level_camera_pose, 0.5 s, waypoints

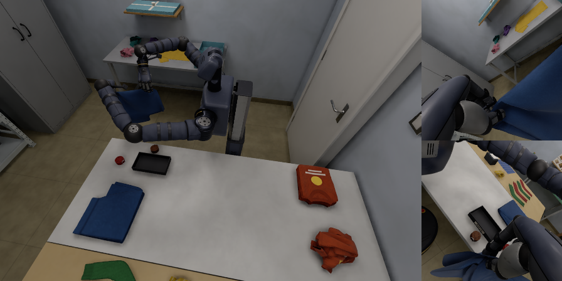R -365 755 1014, 0 100 0, 20 0 -98, 1, tips 6 33 124, 21 46 124, 5 53 126, -13 48 122, -28 49 110. L -584 755 968, -23 95 21, 19 26 -95, 0, tips 26 -41 123, 22 -58 127, 4 -50 125, -12 -48 122, -28 -49 109. Base. Camera 1908, 1 78 63, 100 -2 0
R409689504500600500520500402001t500500500i500500500m500500500r500500500l500500500 L354689492477595521519526405000t500500500i500500500m500500500r500500500l500500500 B500500500

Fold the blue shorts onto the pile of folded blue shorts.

R409689504500600500520500402000t513538482i498483491m500488494r501495498 L354689492478595521519526405000t493470485i497526489m501508495 B643500500
